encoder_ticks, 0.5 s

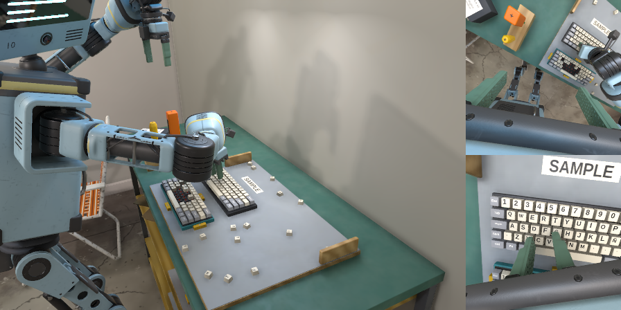R joints 90 55 -83 109 72 -78 52, 486 -266 932, 18 6 -98, 5 -100 -5, 28. L joints 135 -7 -73 57 -71 115 -107, 426 -70 1316, 0 0 -100, 0 -100 0, 110. Torso joints 478. Base. Camera -163 -1145 1516, 58 70 -43, 75 -66 -5
3071,2671,1101,3283,2872,1164,2636,28,3588,1969,1217,2697,1239,3358,828,110,478,0,0,2048

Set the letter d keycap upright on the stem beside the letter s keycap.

3106,2573,1111,2891,2984,1218,2061,28,3588,1969,1217,2697,1239,3358,828,110,478,0,0,2048
